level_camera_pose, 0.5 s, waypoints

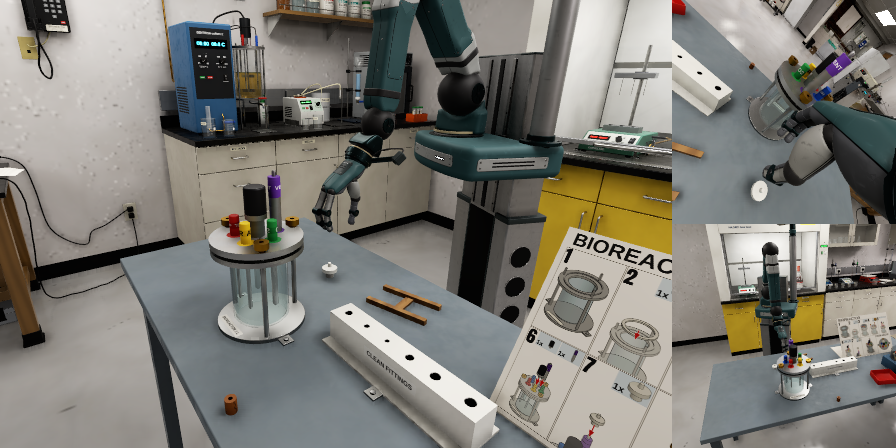R 11 308 840, 0 100 0, -82 0 -57, 50, tips 15 14 124, 24 79 125, 6 79 125. Base. Camera 478, 0 35 94, 100 -1 0
R503577460500600500418500443050t500500500i500500500m500500500 B500500500

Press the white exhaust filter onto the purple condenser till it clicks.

R497600475500600500410500457050
